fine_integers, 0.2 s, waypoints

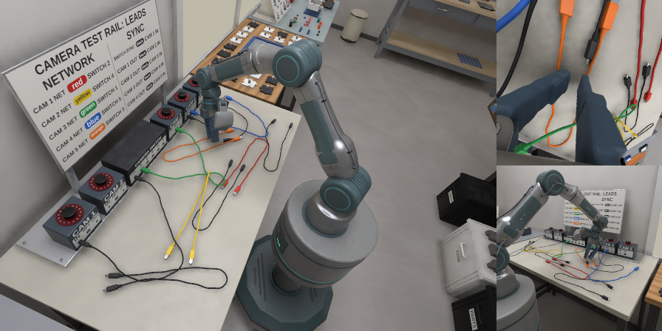R 442 -330 25, -16 31 -94, -44 83 35, 16. Base. Camera 483 512 842, -16 -65 -74, -98 5 17
44202,-33005,2546,7222,-29278,-5309,1630,0,0,0

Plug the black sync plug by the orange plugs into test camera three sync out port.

44072,-32858,2305,7223,-29278,-5308,1630,8,-6,1
